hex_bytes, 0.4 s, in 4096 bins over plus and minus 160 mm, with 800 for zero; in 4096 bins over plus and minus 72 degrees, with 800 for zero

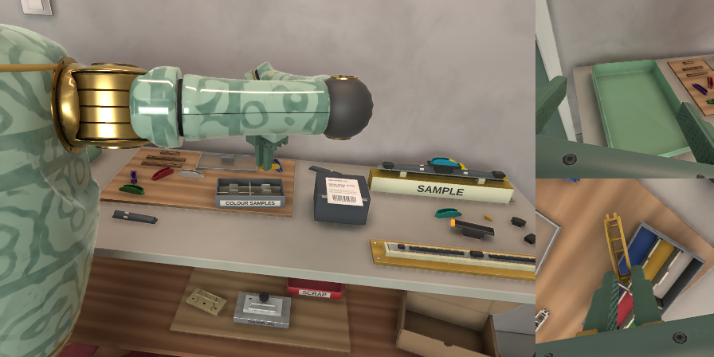R 10 429 847, 3 99 17, 72 10 -69, 15. L -791 189 740, 42 41 81, 87 6 -49, 110. Base. Camera 522, 2 49 87, 100 -4 0

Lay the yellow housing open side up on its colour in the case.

71684F7B17547E3AF7E4D800800800800800800000800800800
